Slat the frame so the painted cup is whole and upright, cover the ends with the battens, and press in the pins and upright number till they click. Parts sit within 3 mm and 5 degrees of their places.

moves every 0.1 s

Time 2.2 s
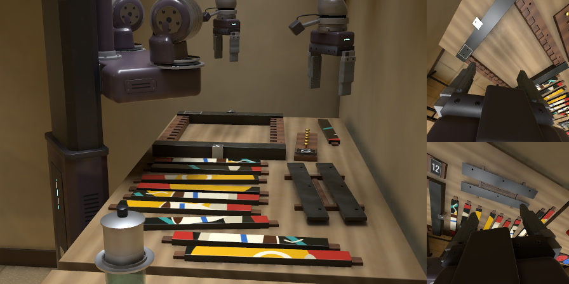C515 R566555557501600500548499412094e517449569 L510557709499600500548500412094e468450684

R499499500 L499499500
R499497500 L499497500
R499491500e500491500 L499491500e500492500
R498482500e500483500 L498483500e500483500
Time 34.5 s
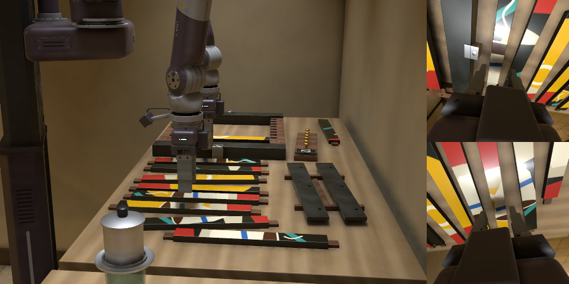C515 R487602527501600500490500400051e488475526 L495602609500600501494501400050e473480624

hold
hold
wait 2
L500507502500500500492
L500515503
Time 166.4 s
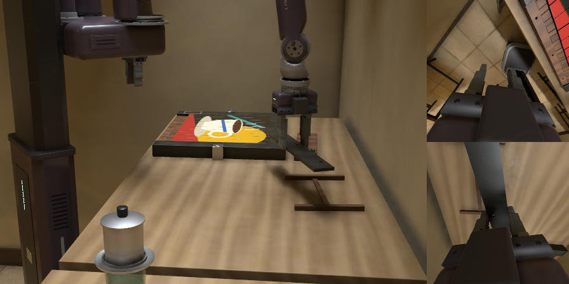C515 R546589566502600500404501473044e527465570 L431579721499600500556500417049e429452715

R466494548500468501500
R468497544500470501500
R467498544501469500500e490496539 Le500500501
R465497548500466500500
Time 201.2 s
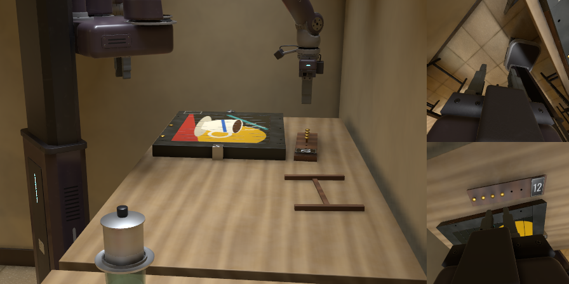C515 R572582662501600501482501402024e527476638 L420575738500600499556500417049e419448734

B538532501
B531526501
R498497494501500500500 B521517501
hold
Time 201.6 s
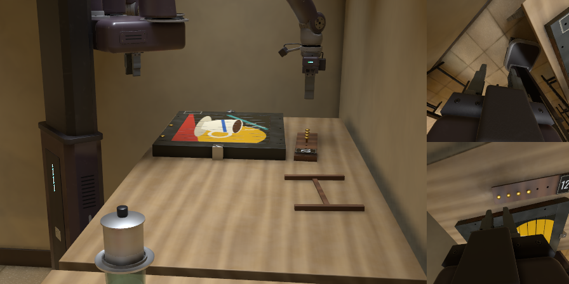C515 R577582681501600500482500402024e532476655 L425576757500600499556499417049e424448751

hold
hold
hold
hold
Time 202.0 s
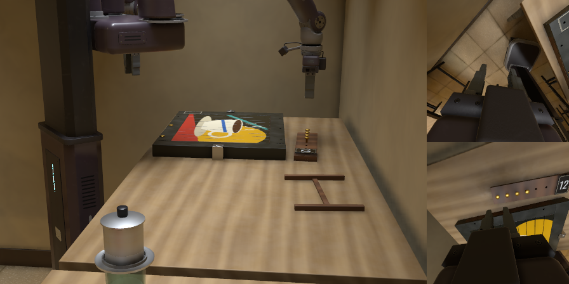C515 R577581679501600501482501402024e532476655 L424575755500600500556500417049e424448751

hold
hold
hold
hold
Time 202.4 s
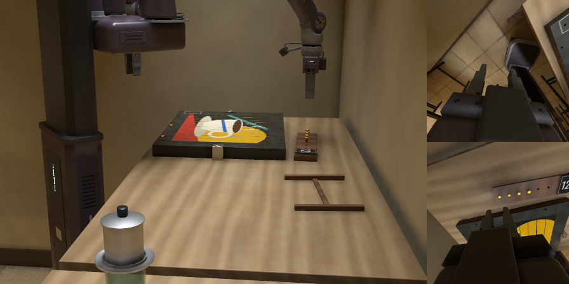C515 R577582680501600501482501402024e532476655 L425576756500600499556499417049e424448751

hold
R500503499
R500509499
R499517498
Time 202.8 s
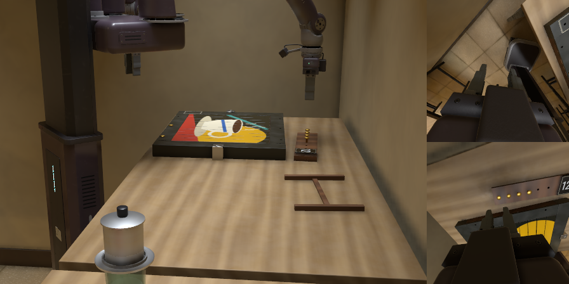C515 R577584680501600501482501402024e533478655 L425575756500600499556499417049e424448751

R498523498
R498524497
R498522497
R499515498
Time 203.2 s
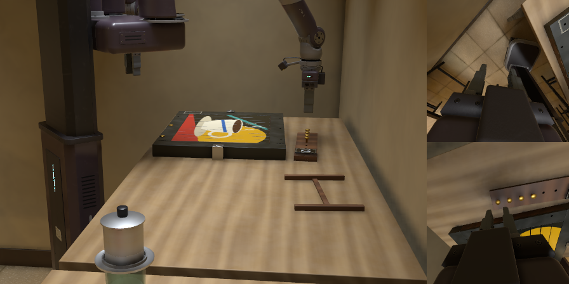C515 R577594679501600501482501402024e534486655 L425575756500600499556499417049e424448751

R500509499
R500503499
R499501499500501500500
R499499499
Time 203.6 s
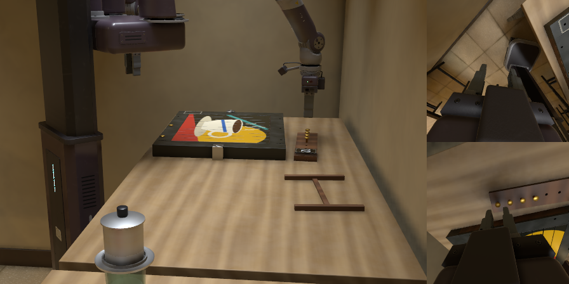C515 R577597679501600501482501402024e534489655 L425575756500600499556499417049e424448751

hold
hold
hold
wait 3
R500507499
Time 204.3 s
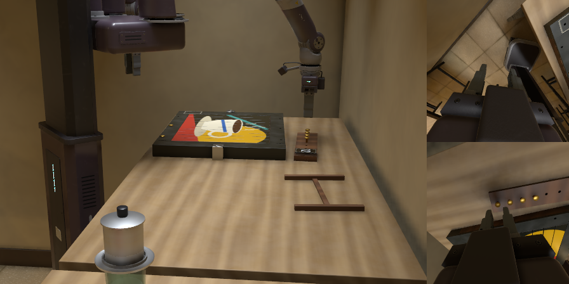C515 R577597679501600501481501402024e534489655 L425575756500600499556499417049e424448751

R500515499500499500500
R500520499
R499522500
R499520500
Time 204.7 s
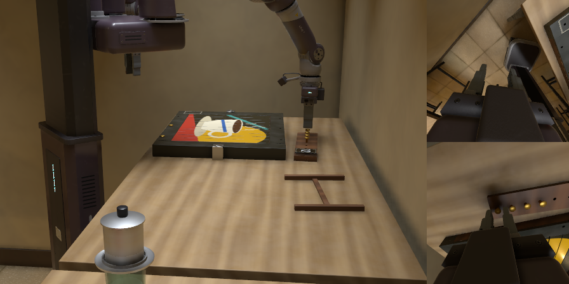C515 R576607679501600500482500402024e534497656 L425575756500600499556499417049e424448751

R500514499
R500508499
R499504499
hold
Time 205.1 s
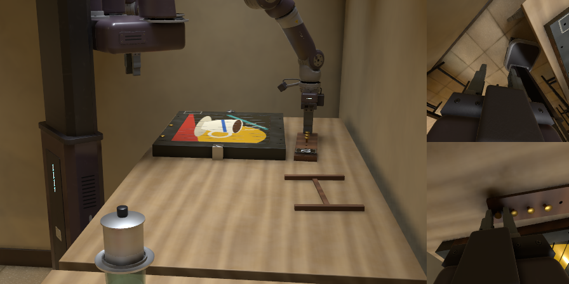C515 R577610679501600500482501402024e534502656 L425575756500600499556499417049e424448751

hold
R499499499500500500476
hold
hold
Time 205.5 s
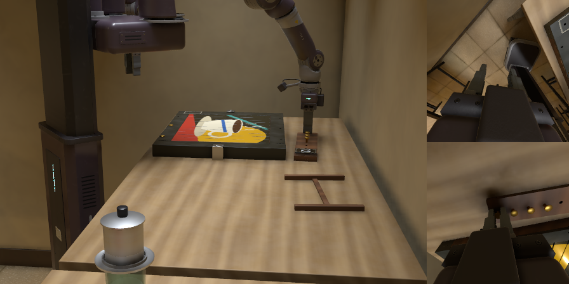C515 R577610679501600500482501402013e534502656 L425575756500600499556499417049e424448751

hold
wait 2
R500493499
R499485500
R497474504
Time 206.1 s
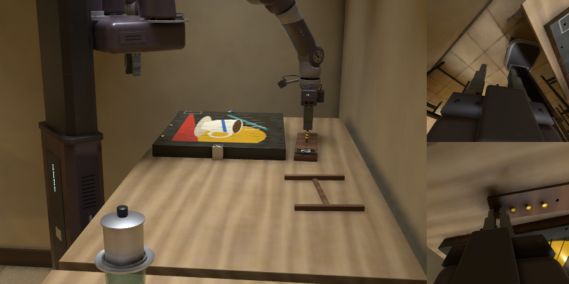C515 R576606679501600501482501402013e534499656 L425575756500600499556499417049e424448751

R492467510
R483473527
R475486542
R472495548
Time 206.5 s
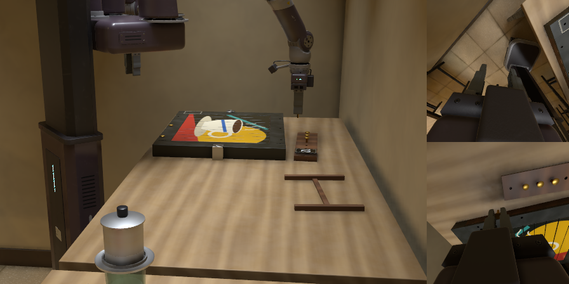C515 R569597693501600500482500402013e530489663 L425575756500600499556499417049e424448751

R472499547
R476500540
R482499531
R488499520
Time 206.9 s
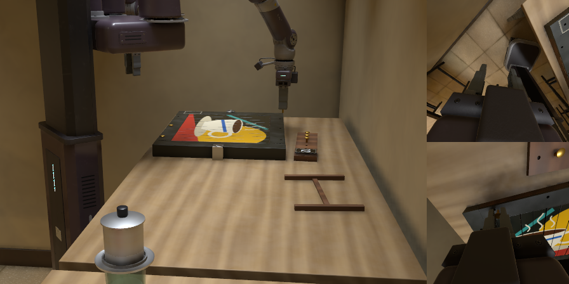C515 R559597710501600500482500402013e523492673 L425575756500600499556499417049e424448751

R493499511
R496499504
R499499500
hold
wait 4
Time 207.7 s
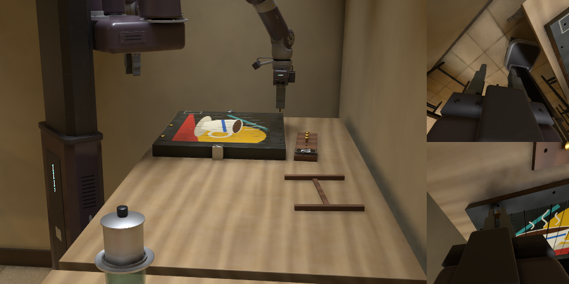C515 R558597712501600501482501402013e521493674 L425575756500600499556499417049e424448751

R500503498
R500508498
R500511498
R500511499
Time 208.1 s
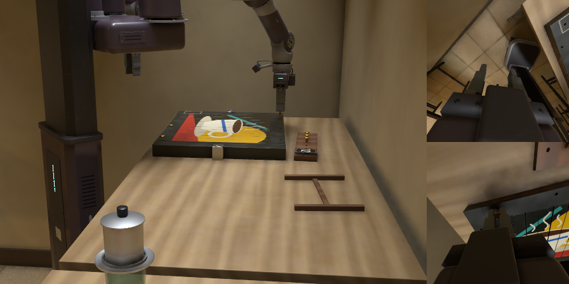C515 R558600712500600500482501402013e521497674 L425575756500600499556499417049e424448751

R499510499
R499507499
R500503499
hold
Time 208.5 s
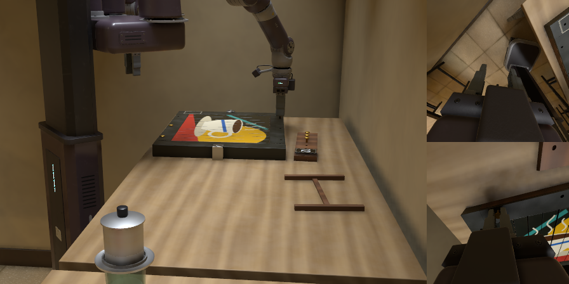C515 R558603712501600501482501402013e521500674 L425575756500600499556499417049e424448751

hold
hold
R500502498
R500505498
R500505499
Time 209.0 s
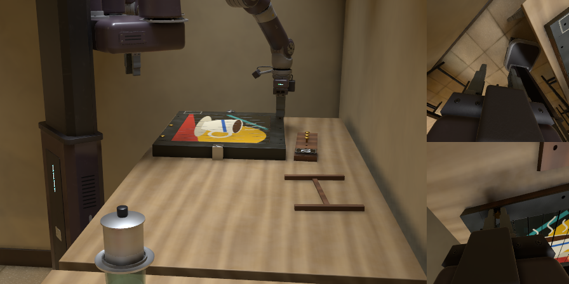C515 R558604712501600501482501402013e521501674 L425575756500600499556499417049e424448751

R500505499
hold
hold
hold
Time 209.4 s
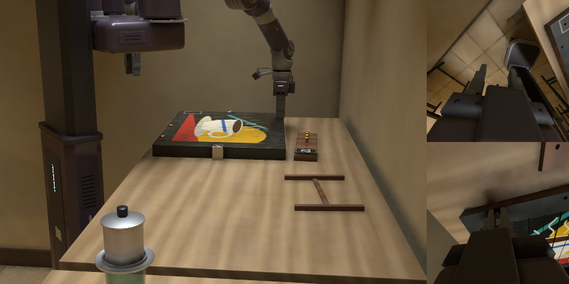C515 R558606712500600501482501402013e521503674 L425575756500600499556499417049e424448751

hold
R500501499501500500510
R500501499500500500509
hold
hold
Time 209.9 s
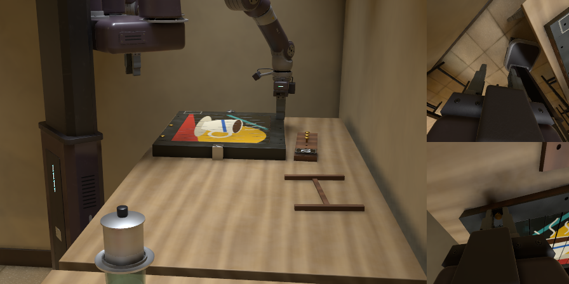C515 R558606712500600500482500402022e521503674 L425575756500600499556499417049e424448751

R499492498
R499481498
R499480498
R499490498
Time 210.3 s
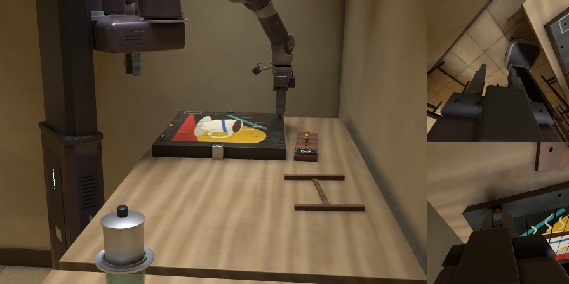C515 R558601712501600501482501402022e521497674 L425575756500600499556499417049e424448751

R500498499500500500500
hold
R500499499500500500478
hold
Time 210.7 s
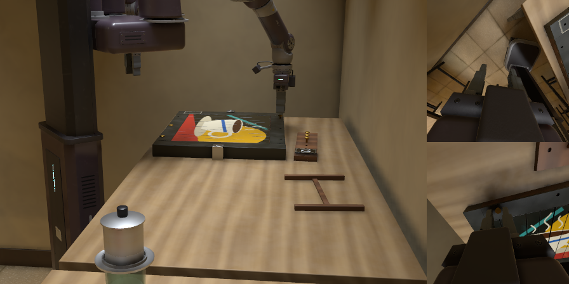C515 R558600712501600501482501402014e521497674 L425575756500600499556499417049e424448751

hold
hold
R499501499
R499506499
